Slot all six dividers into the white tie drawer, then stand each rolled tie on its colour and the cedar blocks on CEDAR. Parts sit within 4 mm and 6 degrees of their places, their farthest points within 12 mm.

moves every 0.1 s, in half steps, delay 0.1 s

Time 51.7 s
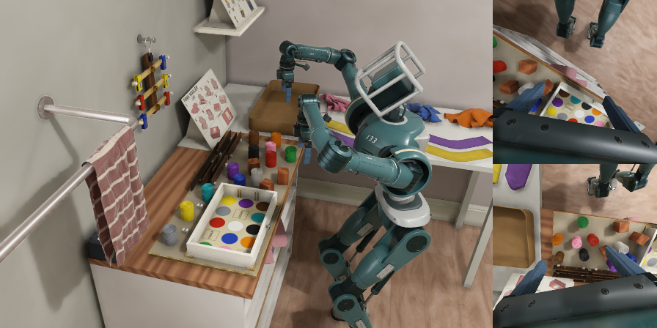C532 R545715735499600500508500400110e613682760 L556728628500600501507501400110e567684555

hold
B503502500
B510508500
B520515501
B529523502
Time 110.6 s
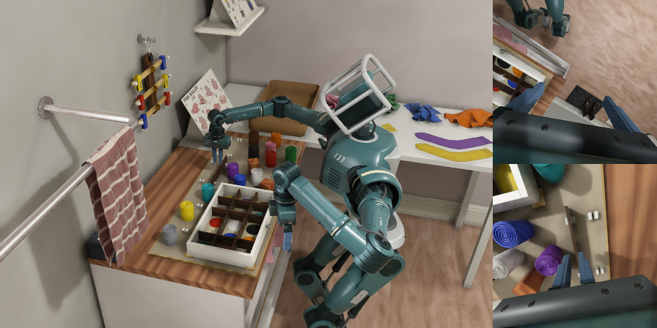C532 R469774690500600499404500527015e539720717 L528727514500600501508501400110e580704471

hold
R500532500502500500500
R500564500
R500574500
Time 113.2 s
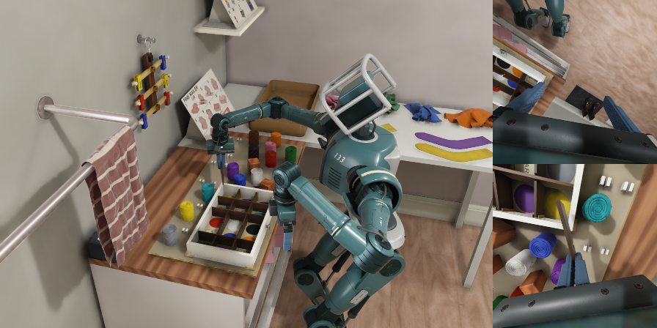C532 R474766663500600501402500480004e532718710 L528727514500600501508501400110e580704471

R521486405500462500500
R521490405500464500500
R521494405500464500500
R521496403500462500500
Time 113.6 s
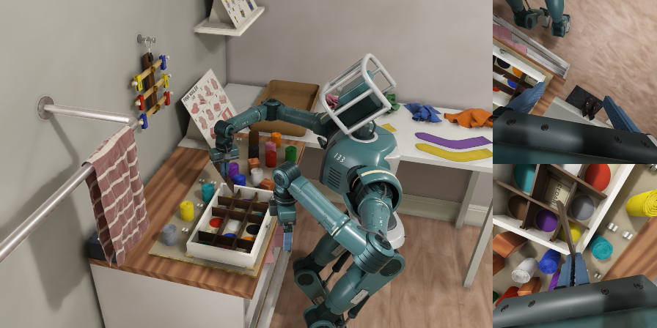C532 R479764643499600501411500454004e525716701 L528728514500600501508501400110e580704471

R521496403500462500500
R521498405500464500500
R520502407500464500500
R520506407500464500500
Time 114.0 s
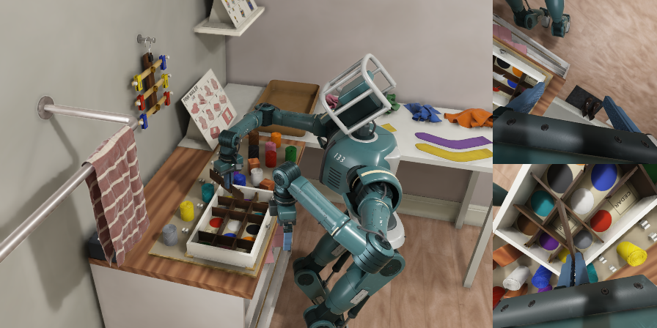C532 R483764622499600502427500432004e518716687 L528728514500600501508501400110e580704471

R520508409500464500500
R521510413500462502500
R519512415500462502500
R516516422500464500500
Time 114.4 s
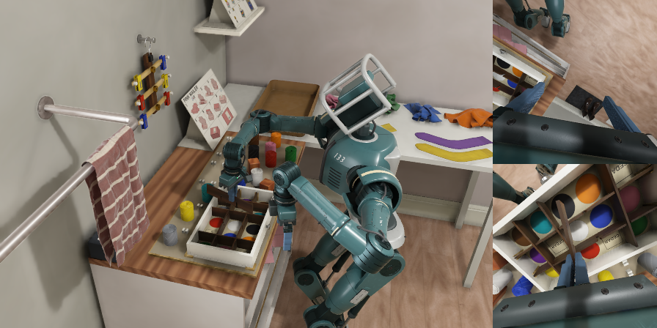C532 R487766603497600502448500415004e514717672 L528727514500600501508500400110e580704471

R514522430500464500500
R511524447500468500500
R508522468498474500500
R503516485498484500500
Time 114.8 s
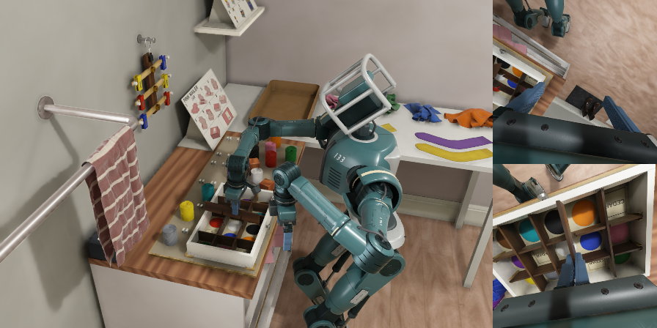C532 R490770592497600501469500405004e513719663 L528728514500600501508501400110e580704471

hold
hold
R500500500
hold
R500504500
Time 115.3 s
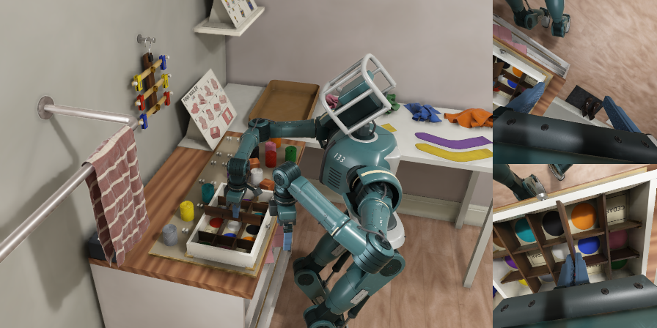C532 R490771591497600501472500404004e513720662 L528728514500600501508501400110e580704471

R500512500
R502516500
R504510499
R504506499500498498500
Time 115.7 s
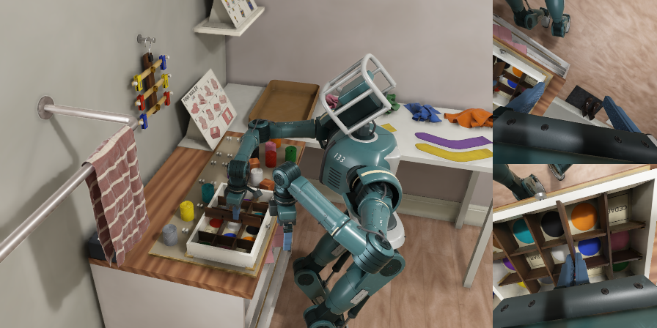C532 R490774591497600501472500404004e513721662 L528728514500600501508501400110e580704471

R500508500497498496500
R498516500497500494500
R498526500
R500534500
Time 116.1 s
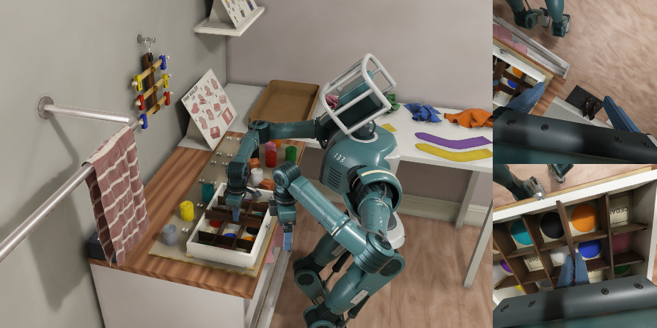C532 R490777591500600499472499404004e513723663 L528727514500600501508501400110e580704471

R500536500
R500538500
R500542500
R500536500
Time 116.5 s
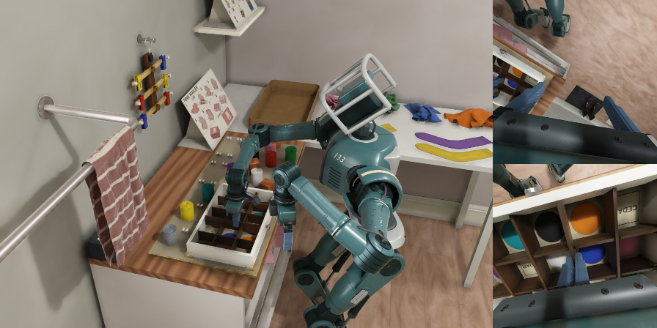C532 R490785591500600499472499404004e514727662 L528727514500600501508501400110e580704471

R500518500
hold
hold
R500508500500500500540
R500508500500500500540
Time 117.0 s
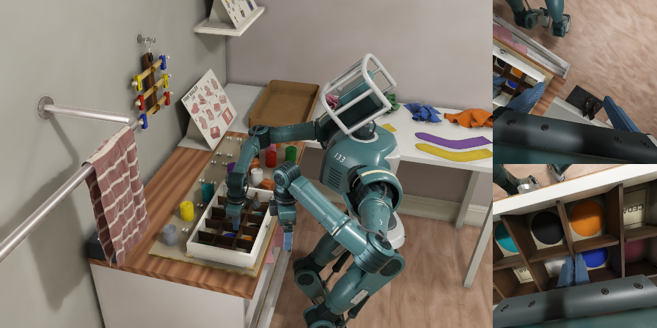C532 R490786591500600499472499404005e514728662 L528727514500600501508501400110e580704471

R500502498500500500540
R500492500500500500540
R497472505500500500534
R492454514
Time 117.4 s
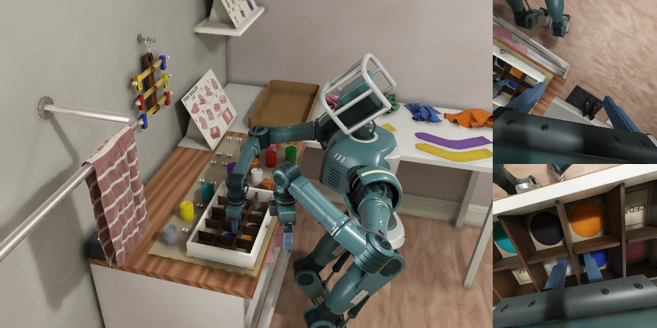C532 R490787591500600500472500404041e514727662 L528728514500600501508501400110e580704471

R477448541
R462454570
R451466588
R450476593
